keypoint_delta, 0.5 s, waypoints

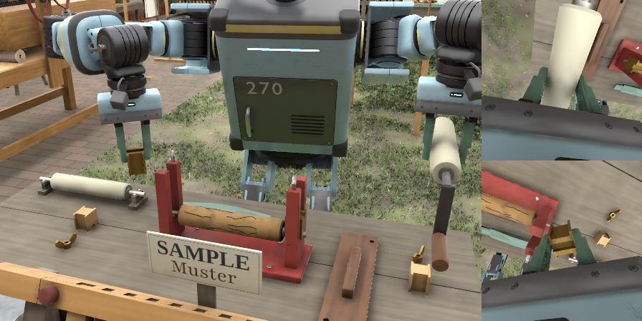R -209 357 870, 1 100 0, -96 1 -27, 33. L 332 310 742, -2 100 1, -95 -2 32, 44. Base. Camera 581, -1 39 92, 100 1 0

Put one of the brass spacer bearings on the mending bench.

R431621468455501503540500495 L500497501510501496491501503
